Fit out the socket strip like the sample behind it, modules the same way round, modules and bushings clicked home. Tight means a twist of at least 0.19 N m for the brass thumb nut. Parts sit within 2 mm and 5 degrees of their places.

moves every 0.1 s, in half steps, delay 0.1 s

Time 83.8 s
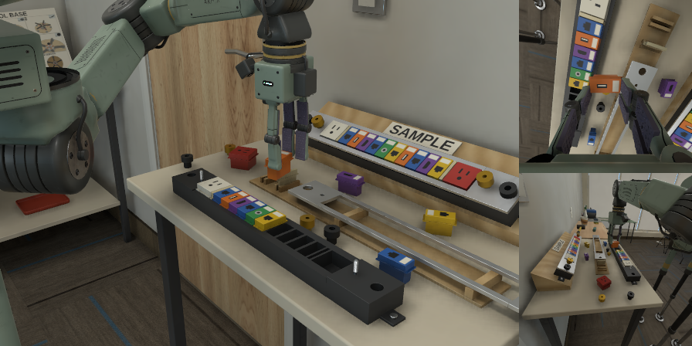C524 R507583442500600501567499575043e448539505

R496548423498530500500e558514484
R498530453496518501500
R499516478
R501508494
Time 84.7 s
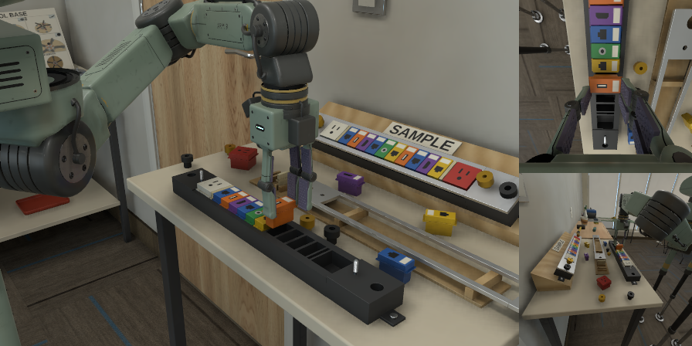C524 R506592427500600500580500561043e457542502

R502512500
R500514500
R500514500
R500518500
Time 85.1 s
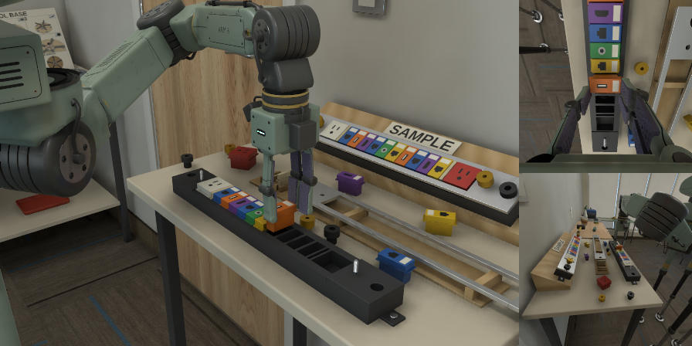C524 R506595427500600500580500561043e457543503

R500520500
hold
R500504500
hold
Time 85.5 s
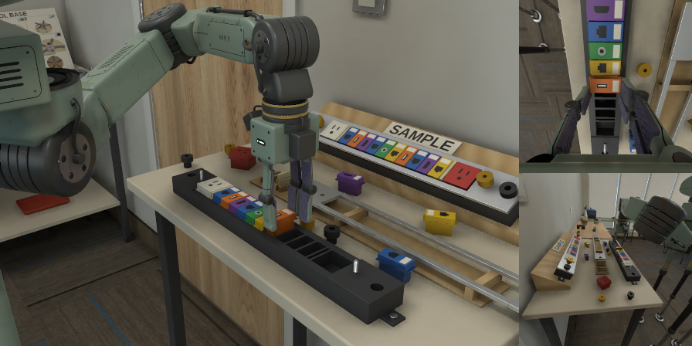C524 R506597427500600500580500561043e457545503

hold
R500512500
R500524500
R500530500
R500530500e500506502
R500534500
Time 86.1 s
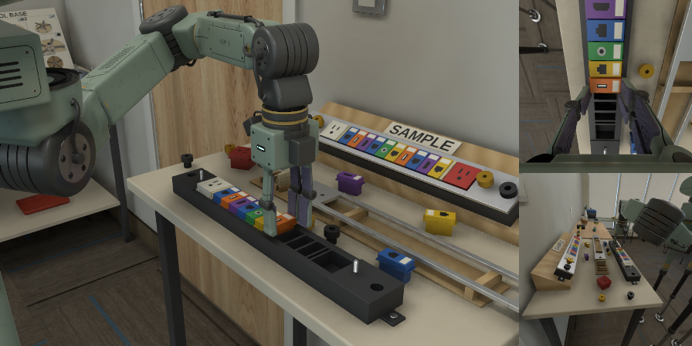C524 R506599427500600500580500561043e458546503

R500538500
R500530500
R500528500
R500518500
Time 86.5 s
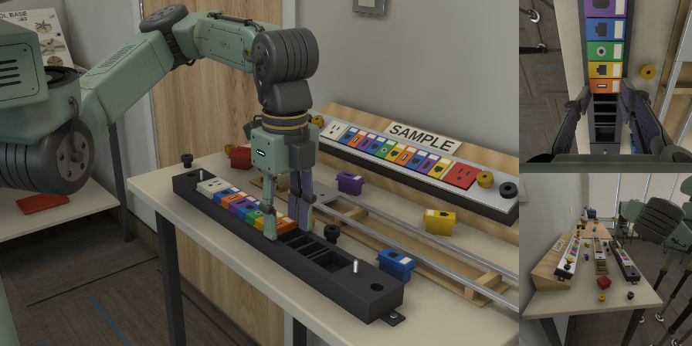C524 R506601427500600500580500561043e458545503

R500508500
R500500500
R500496500
R500494500
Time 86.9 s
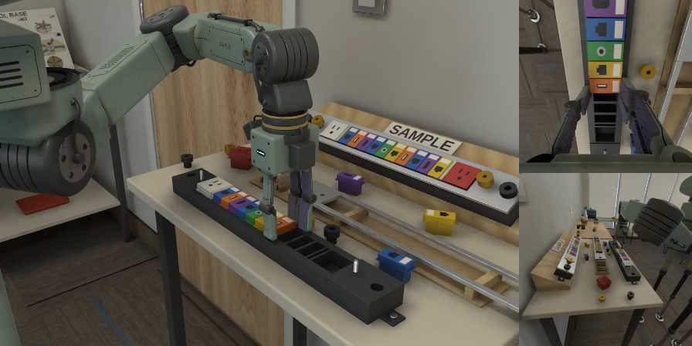C524 R506601427500600500580500561043e458545503

hold
R500494500500500500500
hold
hold
R500498500
R500500500500500500510
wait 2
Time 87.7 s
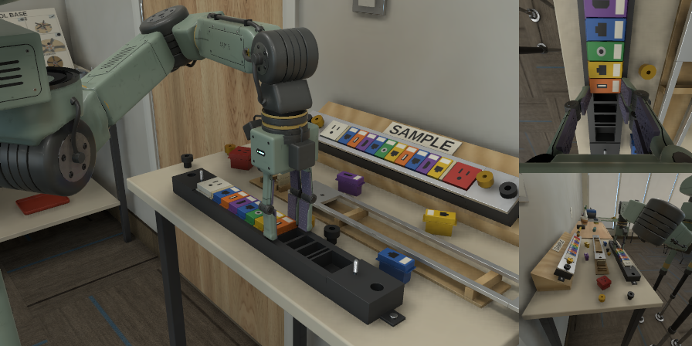C524 R506601427500600500580500561043e458546503

hold
hold
hold
hold
hold
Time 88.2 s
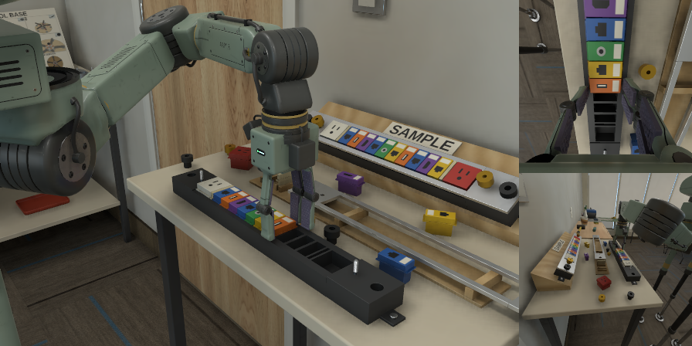C524 R506601427500600500580500561054e458546503

R500500500
R503490497500506500500
R511478494500514500500
R529464484500534500500
R547458472500554500500e551494471
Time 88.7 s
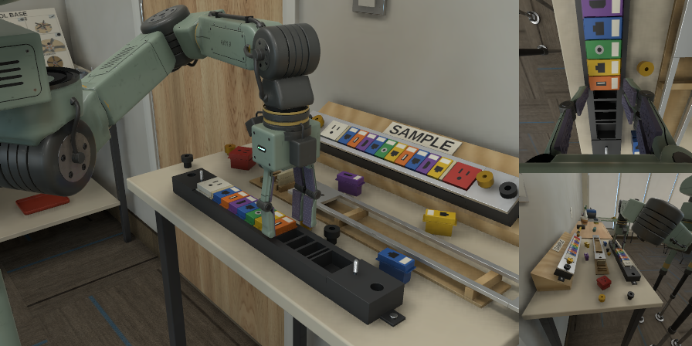C524 R508598426500600500584500555053e461545502

R565468458500578500500e575506458
R581482448500598500500e591520446
R590496444500610500500e593530439
R590502444500610500500e578510436
